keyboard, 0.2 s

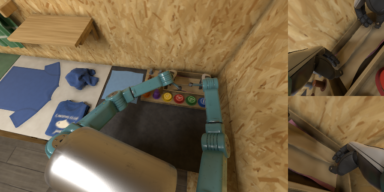R 332 746 471, 4 100 8, 42 -9 90, 22, tips 15 28 124, 21 66 126, 4 65 126. L 141 747 509, 3 100 8, -41 9 -91, 22, tips 15 -28 124, 21 -65 125, 4 -65 126. Base. Camera 781, -5 88 48, 100 6 0

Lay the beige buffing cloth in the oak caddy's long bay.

R> d1 r2 w4 k1 q1 j1 z15 thumb 0 -9 0 index 0 8 0 middle 0 9 0 L> d1 r2 w3 k1 q2 j1 z16 thumb 0 9 0 index 0 -9 0 middle 0 -9 0
